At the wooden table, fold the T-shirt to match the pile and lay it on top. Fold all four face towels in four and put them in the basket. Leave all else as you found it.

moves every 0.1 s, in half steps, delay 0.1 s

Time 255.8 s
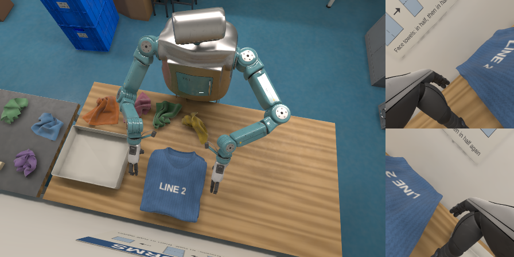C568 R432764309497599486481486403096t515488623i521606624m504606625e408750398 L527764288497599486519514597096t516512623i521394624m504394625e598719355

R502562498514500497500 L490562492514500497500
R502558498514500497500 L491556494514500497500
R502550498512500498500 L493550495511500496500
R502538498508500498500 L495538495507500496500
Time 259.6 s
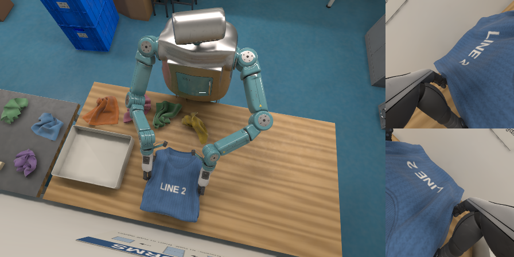C568 R445781306500600500480500402096t515488623i521605624m504606625e420754394 L513781289500600500519500598096t515512623i521394624m504394625e581726351

hold
Rt501500500
hold
Rt501500499
Ri500502499m500501501 Li501500500
Rt501501500
Rt501503501
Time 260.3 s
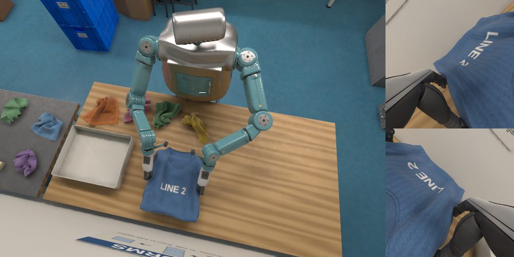C568 R445781306500600500480500402096t515488622i521605625m504606625e420754393 L513781289500600500519500598096t515512623i521394624m504394625e580726350

Rt501504501i500503499
Ri500504499
Rt501503501 Li500498499
Rt501501500
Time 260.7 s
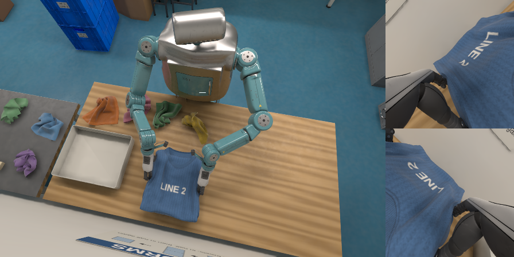C568 R445781306500600500480500402096t516491623i521606624m504607626e420754393 L513781289500600500519500598096t515512623i521395625m504394625e580726350

R496500501t500501500 L504500497t501500500
R488498502m500499500 L509500496
R478496504t500501500 L518496497i500497499
R473492505t499498501i500499501e477492507 L524492495498502500500i500497499
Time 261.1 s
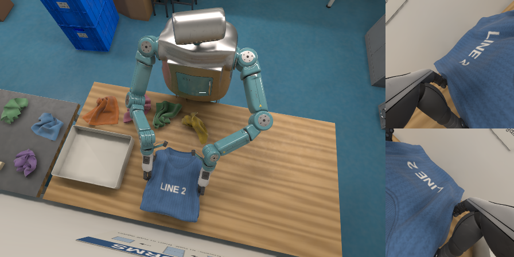C568 R444781306500600500480500402096t516492623i521607623m504607626e420754394 L514781288500600500519500598096t516512623i521397625m504394625e581726351

R471488506t499496501 L527488495t499500500
R470484504t499496500 L527486495
R471476506 L526476497
R473466507500498502500 L528464498
